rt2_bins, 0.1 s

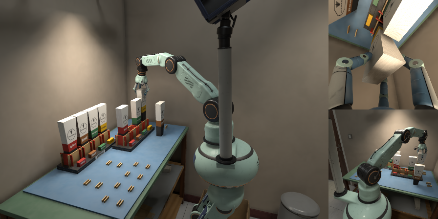R 604 -390 324, 17 -21 -96, 98 1 18, 43, tips 0 -37 147, 21 15 145, -22 15 145. Base. Camera -100 1114 693, 31 -91 -29, -95 -32 1

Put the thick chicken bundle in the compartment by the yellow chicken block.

0 129 127 119 128 128 128 204 128 128 128 128 128 128 128 128 128 128 128 128
